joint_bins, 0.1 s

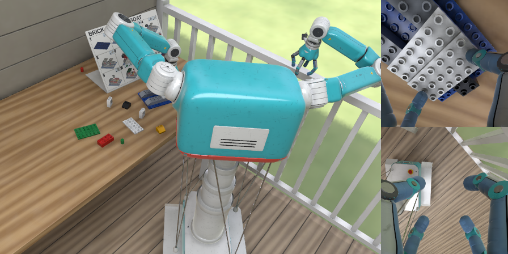R joints 56 85 -22 133 -75 104 14, 333 -328 273, 13 1 -99, -64 -77 -9, 62, tips 0 -38 123, 38 0 123, 0 37 123, -38 0 123. L joints 92 60 -106 110 -89 59 96, 427 247 49, 0 1 -100, 87 50 0, 67, tips 0 40 120, 96 0 108, 0 -40 120, -96 0 109. Torso joints 392. Base. Camera -1004 267 1134, 73 -8 -68, -1 -99 10

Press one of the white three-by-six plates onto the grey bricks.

128 128 128 128 128 128 128 124 128 128 128 128 128 128 128 128 128 128 128 128 127 127 128 127 127 127 128 136 128 128 128 128 128 128 128 128 128 128 128 128 128 128 128 128
